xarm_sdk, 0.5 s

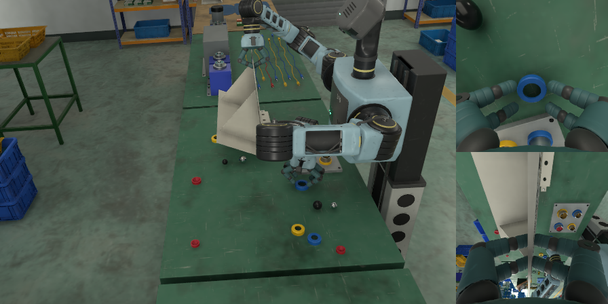R 361 -300 309, -1 30 -96, -100 -3 0, 0, tips 19 -5 107, 19 8 107, -19 5 107, -19 -8 107. L 220 18 16, 1 0 -100, 93 -36 1, 38, tips 19 27 111, 19 -27 111, -19 -27 111, -19 27 111. Base. Camera 435 1103 889, 3 -83 -56, -100 1 -6
right.set_servo_cartesian([360.8, -299.7, 308.8, -179.8, 17.2, -88.1])
right.set_gripper_position(0)
right.move_thumb(18.6, -4.7, 107.3)
right.move_index(18.6, 7.7, 107.1)
right.move_middle(-18.6, 5.0, 107.0)
right.move_ring(-18.6, -7.6, 107.4)
left.set_servo_cartesian([220.0, 17.5, 15.6, 179.7, -0.1, 69.0])
left.set_gripper_position(290)
left.move_thumb(18.7, 27.2, 111.5)
left.move_index(18.6, -27.1, 111.4)
left.move_middle(-18.6, -27.2, 111.4)
left.move_ring(-18.6, 27.2, 111.5)
base.move(0.0, 0.0, 0.0)

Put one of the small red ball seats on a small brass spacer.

right.set_servo_cartesian([360.7, -299.6, 309.6, -179.7, 17.0, -88.1])
right.move_thumb(18.6, 5.2, 99.6)
right.move_index(18.6, -9.3, 86.2)
right.move_middle(-18.6, -12.0, 84.1)
right.move_ring(-18.6, 6.4, 98.4)
left.set_servo_cartesian([281.0, 57.1, 44.5, 180.2, -0.1, 68.9])
left.set_gripper_position(237)
left.move_thumb(18.7, 23.2, 108.6)
left.move_index(18.6, -22.6, 108.1)
left.move_middle(-18.6, -22.7, 108.2)
left.move_ring(-18.6, 22.7, 108.3)
base.move(-0.1, -0.2, 0.0)
